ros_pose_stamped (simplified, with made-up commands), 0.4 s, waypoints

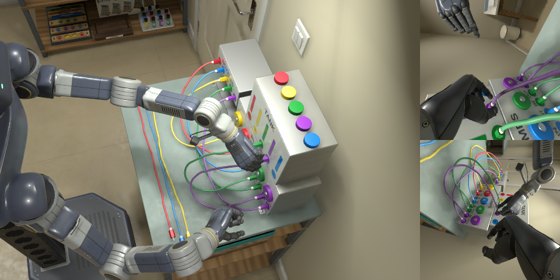R 581 -369 1099, 78 -21 -59, 27 96 1, 9, tips 15 30 124, 15 64 125, 6 44 74, -10 40 66, -21 39 59. L 705 -179 1085, 70 -1 -72, 1 100 0, 9, tips 15 -29 124, 15 -64 125, 7 -43 73, -10 -40 65, -21 -39 57. Base. Camera 330 -653 2194, 20 46 -87, 95 -30 6
right_pose: {position: {x: 0.5808, y: -0.3694, z: 1.0988}, orientation: {x: 0.121, y: 0.884, z: -0.057, w: 0.447}}
right_gripper: {position: 0.0090}
right_thumb: {thumb_x: 0.0148, thumb_y: 0.0297, thumb_z: 0.1242}
right_index: {index_x: 0.0152, index_y: 0.0636, index_z: 0.1251}
right_middle: {middle_x: 0.0063, middle_y: 0.0438, middle_z: 0.0744}
right_ring: {ring_x: -0.0096, ring_y: 0.0403, ring_z: 0.0655}
right_little: {little_x: -0.0212, little_y: 0.0393, little_z: 0.0592}
left_pose: {position: {x: 0.7050, y: -0.1793, z: 1.0850}, orientation: {x: 0.007, y: 0.926, z: -0.001, w: 0.377}}
left_gripper: {position: 0.0091}
left_thumb: {thumb_x: 0.0147, thumb_y: -0.0294, thumb_z: 0.1243}
left_index: {index_x: 0.0152, index_y: -0.0641, index_z: 0.1253}
left_middle: {middle_x: 0.0067, middle_y: -0.0430, middle_z: 0.0732}
left_ring: {ring_x: -0.0103, ring_y: -0.0400, ring_z: 0.0649}
left_little: {little_x: -0.0213, little_y: -0.0394, little_z: 0.0566}
base: {forward: 0.0000, left: 0.0000, turn_left: 0.000}

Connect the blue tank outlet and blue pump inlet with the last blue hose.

right_pose: {position: {x: 0.5568, y: -0.3535, z: 1.0782}, orientation: {x: 0.203, y: 0.872, z: -0.095, w: 0.436}}
right_gripper: {position: 0.0000}
right_thumb: {thumb_x: 0.0167, thumb_y: 0.0467, thumb_z: 0.1191}
right_index: {index_x: 0.0177, index_y: 0.0483, index_z: 0.1200}
right_middle: {middle_x: 0.0063, middle_y: 0.0437, middle_z: 0.0721}
right_ring: {ring_x: -0.0096, ring_y: 0.0403, ring_z: 0.0635}
right_little: {little_x: -0.0213, little_y: 0.0393, little_z: 0.0572}
left_pose: {position: {x: 0.6750, y: -0.1726, z: 1.1106}, orientation: {x: -0.007, y: 0.924, z: -0.007, w: 0.383}}
left_gripper: {position: 0.0095}
left_thumb: {thumb_x: 0.0143, thumb_y: -0.0286, thumb_z: 0.1243}
left_index: {index_x: 0.0148, index_y: -0.0635, index_z: 0.1252}
left_middle: {middle_x: 0.0057, middle_y: -0.0438, middle_z: 0.0747}
left_ring: {ring_x: -0.0103, ring_y: -0.0400, ring_z: 0.0665}
left_little: {little_x: -0.0216, little_y: -0.0392, little_z: 0.0600}
base: {forward: -0.0004, left: 0.0000, turn_left: 0.000}
